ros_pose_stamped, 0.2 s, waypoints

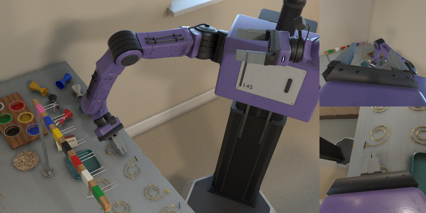R 309 -438 18, 24 66 -71, 94 -34 0, 2. L 300 -99 611, 19 -98 -7, -98 -19 -1, 94. Camera 1239 -7 1236, -69 -22 -69, -36 93 7
right_pose: {position: {x: 0.3087, y: -0.4381, z: 0.0184}, orientation: {x: -0.755, y: -0.533, z: -0.313, w: 0.218}}
right_gripper: {position: 0.0016}
left_pose: {position: {x: 0.3005, y: -0.0990, z: 0.6108}, orientation: {x: 0.560, y: -0.470, z: 0.528, w: 0.432}}
left_gripper: {position: 0.0940}

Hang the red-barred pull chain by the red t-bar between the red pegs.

right_pose: {position: {x: 0.3162, y: -0.4201, z: 0.0253}, orientation: {x: -0.755, y: -0.533, z: -0.313, w: 0.218}}
right_gripper: {position: 0.0000}
left_pose: {position: {x: 0.3012, y: -0.0986, z: 0.6110}, orientation: {x: 0.560, y: -0.470, z: 0.528, w: 0.432}}
